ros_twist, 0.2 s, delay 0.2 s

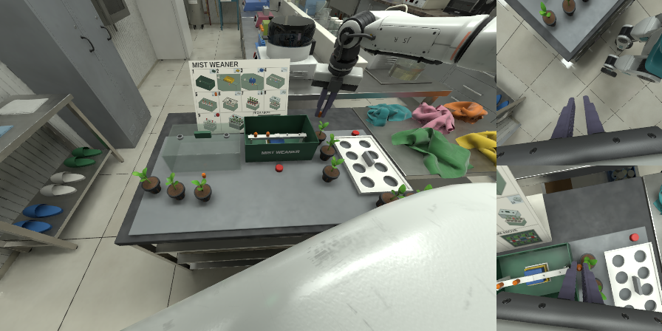R 535 -488 165, 14 -12 -98, -64 -77 0, 12. L 311 361 290, 0 0 -100, -84 -54 -1, 20. Base. Head -23 52. Camera 140 -29 528, 57 -24 -78, -39 -92 0

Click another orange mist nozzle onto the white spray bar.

right_twist: {linear: {x: 0.001, y: 0.093, z: -0.059}, angular: {x: 0.00, y: 0.00, z: 0.00}}
right_gripper: {position: 0.000}
left_twist: {linear: {x: 0.000, y: 0.000, z: 0.000}, angular: {x: 0.00, y: 0.00, z: 0.00}}
left_gripper: {position: 0.020}
cmd_vel: {linear: {x: 0.000, y: 0.000}, angular: {z: 0.00}}
head: {pan: 0.00, tilt: 0.00}
